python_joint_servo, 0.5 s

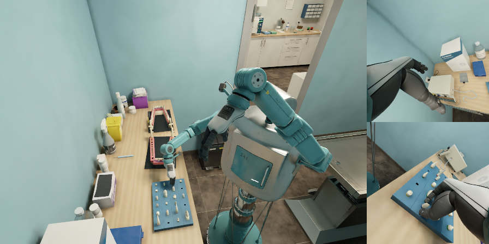R joints -13 46 9 100 77 -68 -58, 335 -383 39, 0 0 -100, 60 80 0, 10, tips 15 29 125, 15 64 126, 6 44 74. L joints 139 -15 -66 19 71 -102 33, 485 -5 693, 8 0 -100, -100 0 -8, 96, tips 15 12 123, 21 -106 124, 4 -106 125. Torso joints 488. Base. Camera 873 234 1108, -59 -56 -58, -69 73 -1
right.servo_j([-0.223, 0.803, 0.158, 1.753, 1.350, -1.183, -1.018])
right.gripper.move(0.010)
right.move_thumb(0.015, 0.029, 0.125)
right.move_index(0.015, 0.064, 0.126)
right.move_middle(0.006, 0.044, 0.074)
left.servo_j([2.419, -0.260, -1.159, 0.335, 1.234, -1.785, 0.581])
left.gripper.move(0.096)
left.move_thumb(0.015, 0.012, 0.123)
left.move_index(0.021, -0.106, 0.124)
left.move_middle(0.004, -0.106, 0.125)
torso.move(0.488)
base.move(0.000, 0.000, 0.000)

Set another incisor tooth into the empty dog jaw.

right.servo_j([-0.223, 0.803, 0.157, 1.750, 1.349, -1.183, -1.019])
right.gripper.move(0.000)
right.move_thumb(0.015, 0.040, 0.124)
right.move_index(0.016, 0.052, 0.125)
left.servo_j([2.422, -0.267, -1.159, 0.320, 1.234, -1.783, 0.574])
